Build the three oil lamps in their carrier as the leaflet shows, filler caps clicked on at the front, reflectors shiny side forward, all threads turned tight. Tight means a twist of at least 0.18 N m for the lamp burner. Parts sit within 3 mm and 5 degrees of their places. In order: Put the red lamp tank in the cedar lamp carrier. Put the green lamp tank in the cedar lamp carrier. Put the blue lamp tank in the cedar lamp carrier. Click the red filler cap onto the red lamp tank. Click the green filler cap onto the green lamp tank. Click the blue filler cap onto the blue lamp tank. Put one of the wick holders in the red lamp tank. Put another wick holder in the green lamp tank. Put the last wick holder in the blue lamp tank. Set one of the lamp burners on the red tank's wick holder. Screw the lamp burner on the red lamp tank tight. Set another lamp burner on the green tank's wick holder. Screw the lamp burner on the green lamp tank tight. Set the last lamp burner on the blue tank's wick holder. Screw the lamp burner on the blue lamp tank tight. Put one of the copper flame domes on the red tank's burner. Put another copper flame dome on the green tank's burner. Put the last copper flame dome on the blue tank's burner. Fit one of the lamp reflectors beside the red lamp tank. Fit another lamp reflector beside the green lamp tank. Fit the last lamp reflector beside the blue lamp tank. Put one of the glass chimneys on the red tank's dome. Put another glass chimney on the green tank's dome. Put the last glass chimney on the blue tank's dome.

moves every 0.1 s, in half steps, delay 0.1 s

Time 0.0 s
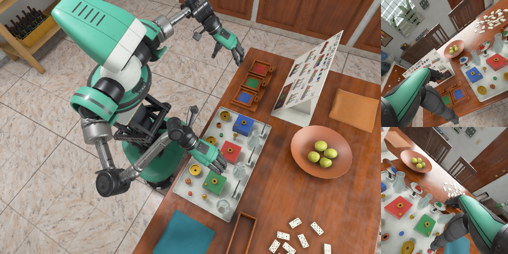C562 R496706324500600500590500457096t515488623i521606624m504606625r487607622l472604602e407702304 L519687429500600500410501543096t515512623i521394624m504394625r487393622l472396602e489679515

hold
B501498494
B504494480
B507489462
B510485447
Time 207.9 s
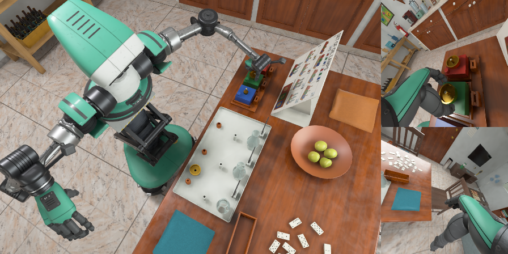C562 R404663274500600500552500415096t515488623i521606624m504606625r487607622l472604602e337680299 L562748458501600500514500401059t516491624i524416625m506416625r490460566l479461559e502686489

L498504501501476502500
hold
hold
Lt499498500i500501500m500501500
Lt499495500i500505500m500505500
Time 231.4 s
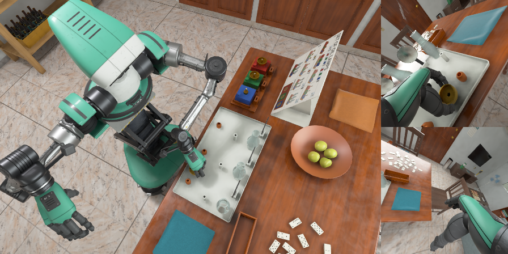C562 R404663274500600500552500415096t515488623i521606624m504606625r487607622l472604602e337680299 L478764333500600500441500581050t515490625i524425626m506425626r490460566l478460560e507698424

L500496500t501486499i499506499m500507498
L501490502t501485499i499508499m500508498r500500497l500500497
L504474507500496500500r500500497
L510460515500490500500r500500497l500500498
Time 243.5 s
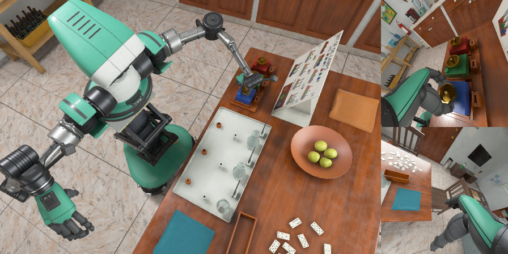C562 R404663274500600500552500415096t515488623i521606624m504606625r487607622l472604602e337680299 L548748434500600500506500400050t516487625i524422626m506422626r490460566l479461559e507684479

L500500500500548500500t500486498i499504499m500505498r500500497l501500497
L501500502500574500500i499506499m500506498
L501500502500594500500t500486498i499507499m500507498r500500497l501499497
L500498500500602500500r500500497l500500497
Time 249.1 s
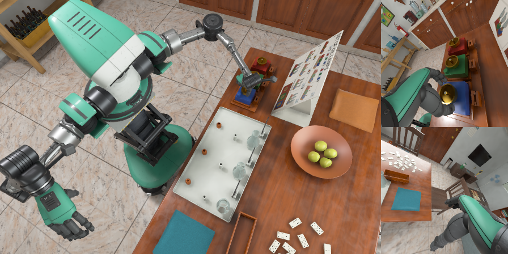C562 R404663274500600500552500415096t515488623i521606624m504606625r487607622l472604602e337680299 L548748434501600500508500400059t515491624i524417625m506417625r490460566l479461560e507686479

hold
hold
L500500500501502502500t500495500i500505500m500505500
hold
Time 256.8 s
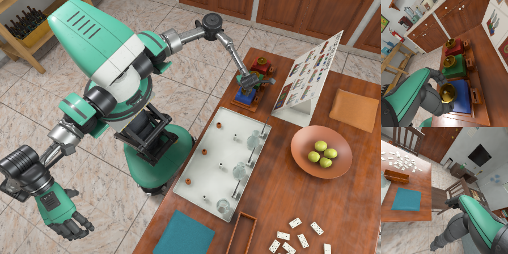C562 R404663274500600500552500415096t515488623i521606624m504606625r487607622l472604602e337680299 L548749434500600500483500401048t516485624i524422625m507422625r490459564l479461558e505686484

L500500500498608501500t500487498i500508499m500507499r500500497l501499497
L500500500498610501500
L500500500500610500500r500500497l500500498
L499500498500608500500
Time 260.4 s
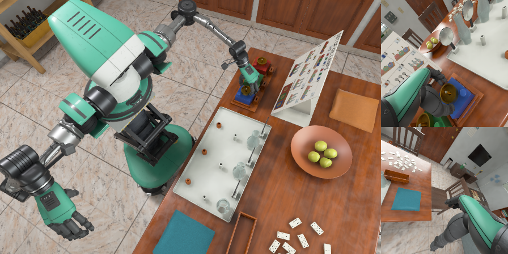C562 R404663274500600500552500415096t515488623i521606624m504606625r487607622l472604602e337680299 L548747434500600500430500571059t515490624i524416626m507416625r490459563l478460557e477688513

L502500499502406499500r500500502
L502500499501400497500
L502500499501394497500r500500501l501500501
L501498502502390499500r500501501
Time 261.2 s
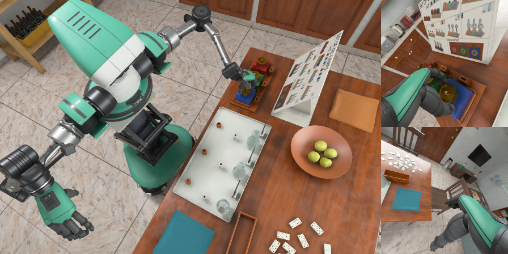C562 R404663274500600500552500415096t515488623i521606624m504606625r487607622l472604602e337679299 L548747434500600498422499438059t515491624i523416626m507416625r490460566l478461560e494688499

L497504502504388502500
L497502499502390503500e545500425
L497504499502410503500
L497504499503438501500e519490462
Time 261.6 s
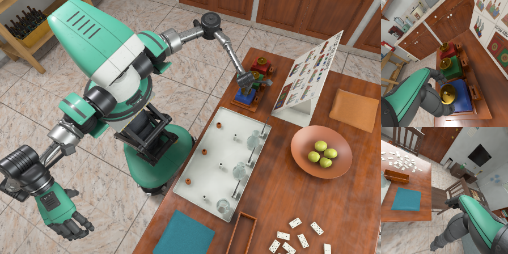C562 R404663274500600500552500415096t515488623i521606624m504606625r487607622l472604602e337679299 L548748434501600499493499400059t515491624i523416626m507416625r490460566l478461560e506688481

L498506501503466501500
hold
hold
hold
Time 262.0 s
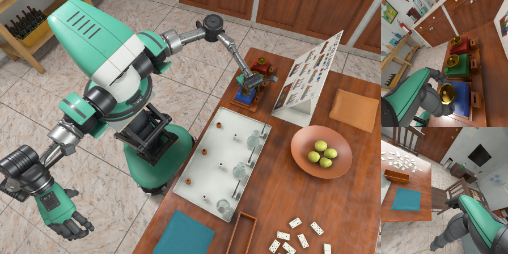C562 R404663274500600500552500415096t515488623i521606624m504606625r487607622l472604602e337679299 L548749434500600500509500400059t515491624i523416626m507416625r490460566l478461560e507687478

Lt500495500i500504500m500505500
Li500505500
L500498500498502501500t500495500i500505500m500505500
Lt500501500i500505500m500505500
L498500501500504500500t500501500i500505500m500502500
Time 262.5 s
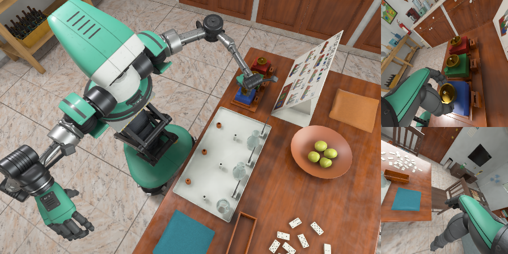C562 R404663274500600500552500415096t515488623i521606624m504606625r487607622l472604602e337679299 L548749434500600500508500400051t515487624i523422626m506421626r490460566l478461560e507687479

L498500501500508500500i500502500m500500499
L500500500500526500500t500492499i500502499m500503499l501500499
L500498500500548500500t501484498i500505499m500507498r500500497l501500497
L500500500500576500500t501479497i499508499m500509498
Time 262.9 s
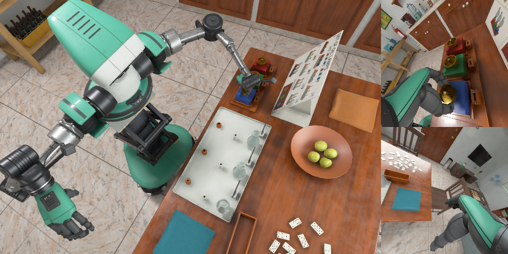C562 R404663274500600500552500415096t515488623i521606624m504606625r487607622l472604602e337679299 L548749434500600500495500400049t515487624i524423625m506423625r490460566l479461559e507687480

L500500500500596500500r500500497l501500497
L500500500500606500500t500480497i499510499m499511498r500500497l501499497
L500500500498608501500t500481497
L500500500498608501500r500500497l500500498
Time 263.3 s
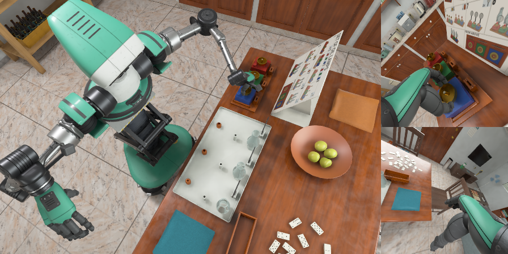C562 R404663274500600500552500415096t515488623i521606624m504606625r487607622l472604602e337679299 L548749434500600500434500425047t515485624i524423625m506423625r490460561l479461555e501687490

L500500500498608501500r500499497l500500498
L498500501498608501500
Re499500498 L498500501498606501500r500499498l500499498e423512562
L498502501498604501500
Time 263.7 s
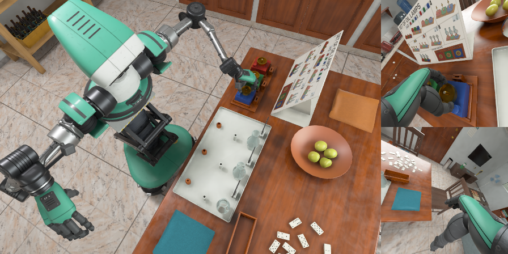C562 R404663274500600500552500415096t515488623i521606624m504606625r487607622l472604602e337679299 L548749434500600501400500492047t515486624i524424625m506424625r490459558l479460553e487688506

L500502500497604499500
L498502501497598502500t500480497r500499498l500499499
L500502500497590502500
L501502502497586502500
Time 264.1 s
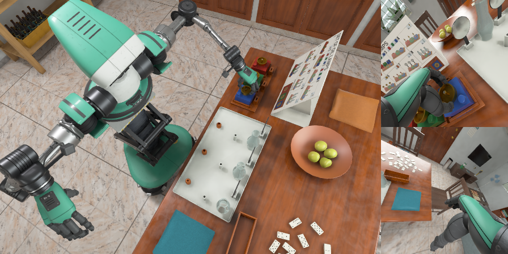C562 R404663274500600500552500415096t515488623i521606624m504606625r487607622l472604602e337679299 L548749433500600501424500565047t515486624i523424625m506424625r490458556l478459551e477689513

L501502502498584501500m501510498r500498499l500499499
L501502502499586503500
L501502502499594503500
L500502500498600504500
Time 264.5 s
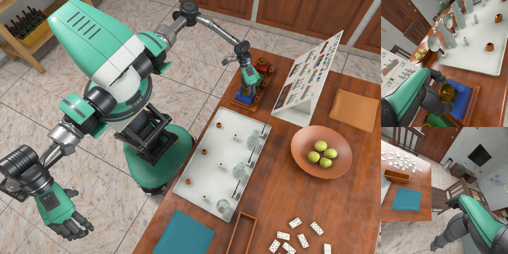C562 R404663274500600500552500415096t515488623i521606624m504606625r487607622l472604602e337679299 L548749434501600501467500595047t515486624i524424625m507424625r490457555l478458551e479688512

L500502500499588503500
L502500499499570503500
L500500500499558503500
L500500500499554503500
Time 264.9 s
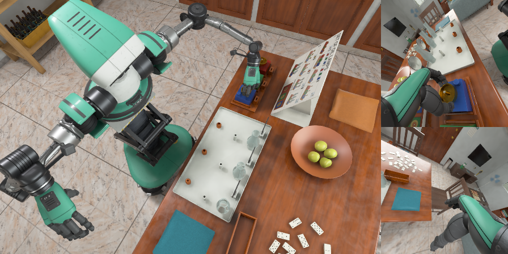C562 R404663274500600500552500415096t515488623i521606624m504606625r487607622l472604602e337679299 L548749434501600500524500597047t516486625i524424626m507424625r490457555l478458550e489688504

L500502500501554502500
L500502500501552502500t497480496e538492459
L498500501501536502500
L498500501t494479496m500508498
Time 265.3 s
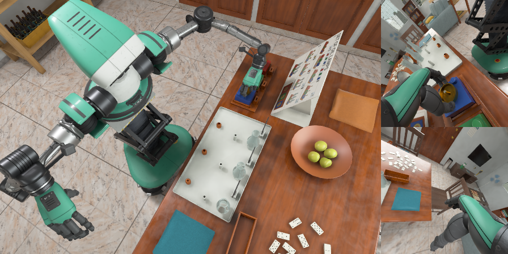C562 R404663274500600500552500415096t515488623i521606624m504606625r487607622l472604602e337679299 L548749433500600499557501582047t519486625i523423626m506425625r490457555l478458550e496687497

hold
hold
L497500502503514501500t493480496
L498500501503524501500
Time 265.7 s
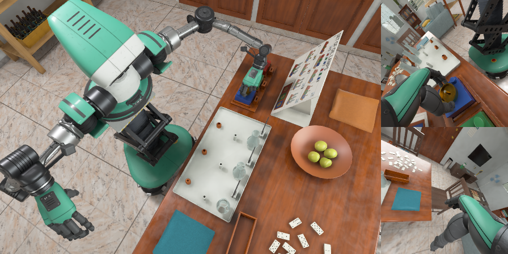C562 R404663274500600500552500415096t515488623i521606624m504606625r487607622l472604602e336679299 L548749433500600499559500580047t518486624i523423626m506425625r490457555l478458550e498687495

L498500501501530502500
L498498501500530500500
L498498501500522500500t492481496
hold
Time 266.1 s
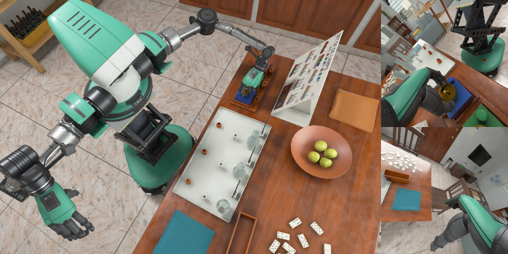C562 R404663274500600500552500415096t515488623i521606624m504606625r487607622l472604602e336679299 L548749434500600500574500567046t518485624i523423626m505425625r490457555l478458550e501687491

hold
Lt493486498i500508499m501506498
L498496501t498495500i500503500m501502500
L498494501t500501500i500499500m500499500
L498490501t500501500i500499500m500499500
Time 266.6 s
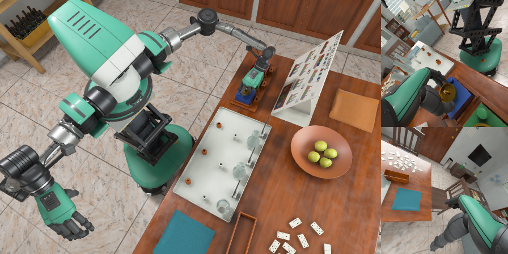C562 R404663274500600500552500415096t515488623i521606624m504606625r487607622l472604602e336679299 L548749434500600500575500567048t518486625i524423626m505424626r490457555l478458550e501687490

L498474497500498500500t500501500i500498500m500499500
L492458491500492500500t500502500i500497500m500498500
L474458469500474500500t499505500i500494500m500494500r500501502l500501501
L453470447500454500500i500493500m501492500r500504504l501503503
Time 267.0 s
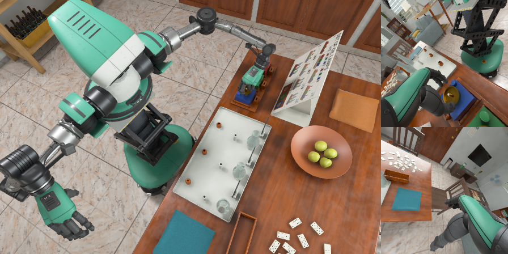C562 R404663274500600500552500415096t515488623i521606624m504606625r487607622l472604602e336679299 L546742431500600500569500572055t518489625i524419626m505420626r490457556l478458551e499686493

L437492429500440500500t498503500r500501505l500501504
L430510421500430500500r500501503l501502504
L426522416500426500500r500500506l501501505
L425524415499426498500t499500500
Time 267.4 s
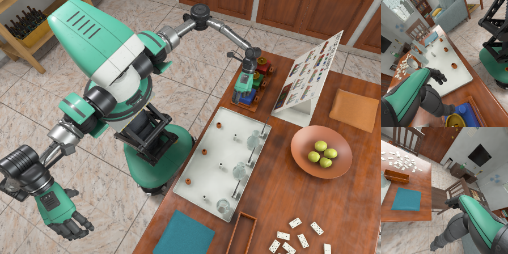C562 R404663274500600500552500415096t515488623i521606624m504606625r487607622l472604602e336679299 L532743416500600502530498595063t516492625i524414626m506414626r490459561l479461556e491687502

L427524418497430499500r500501504l500499503
L431524423497434499500l500500502
L434528428497438499500r500500501
L438534431499442498500
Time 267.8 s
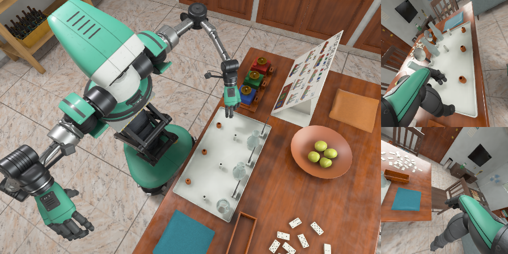C562 R404663274500600500552500415096t515488623i521606624m504606625r487607622l472604602e336679299 L518748401500600502483498599063t515492625i524414626m506414626r490460565l479461559e490688503

L448538440497452499500
L467542462497468499500
L483538485497484499500
hold
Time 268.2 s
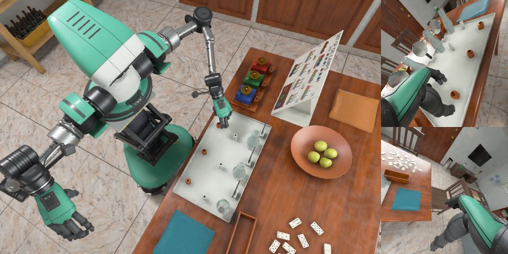C562 R404663274500600500552500415096t515488623i521606624m504606625r487607622l472604602e336679299 L510756392499600500460500591063t515492625i524414626m506414626r490460566l479461560e496689498

L497506499
hold
hold
hold
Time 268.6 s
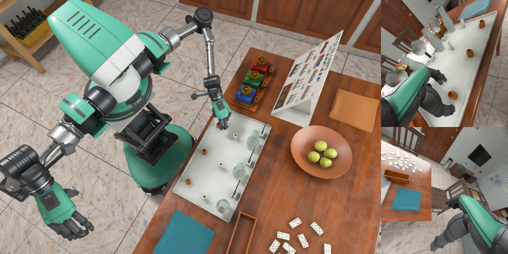C562 R404663274500600500552500415096t515488623i521606624m504606625r487607622l472604602e336679299 L510757392500600500459500591063t515492625i524414626m506414626r490460566l479461560e496689497

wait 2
L501512502t500496500i500503500m500505500
L501526502
L501532502502500499500t500496500i500503500m500505500
L500528500t500496500i500504500m500505500
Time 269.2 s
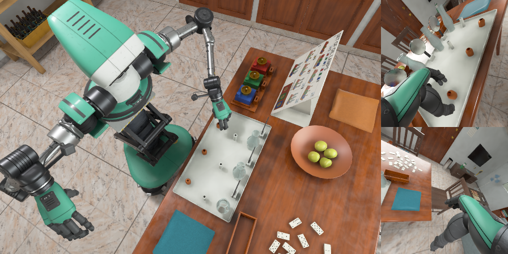C562 R404663274500600500552500415096t515488623i521606624m504606625r487607622l472604602e336679299 L510760392500600500459500591058t515490625i524416626m506418626r490460566l479461560e496690497

L500522500t500496500i500504500m500505500
L498514501t500496500i500504500m500506500
Lt500496500i500505500m500506500
Lt500496500i500505500m501506500
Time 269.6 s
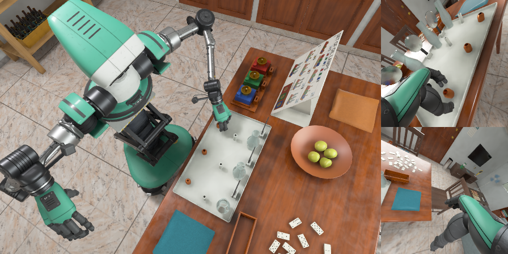C562 R404663274500600500552500415096t515488623i521606624m504606625r487607622l472604602e336679299 L510765393500600500459500591047t515485625i524421626m506425626r490460566l479461560e497691496

Lt500496500i500506500m501506500
Lt500496500i500506500m500506500
Lt500495500i500507500m500506500
Lt500495500i500507500m500506500
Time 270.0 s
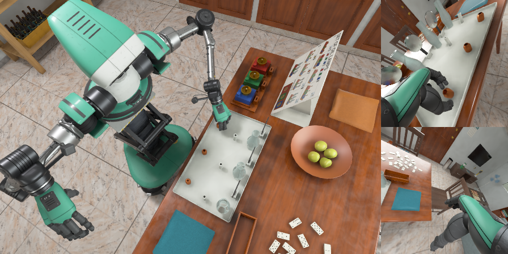C562 R404663274500600500552500415096t515488623i521606624m504606625r487607622l472604602e336679299 L510765393500600500459500591034t516480625i524428626m506433626r490460566l479461560e497691496

L500500500t499495500i500507500m500506500
Lt499495500i500507500m500506500
Lt500495500i500507500m500506500
Lt500499499i500507499m500501499
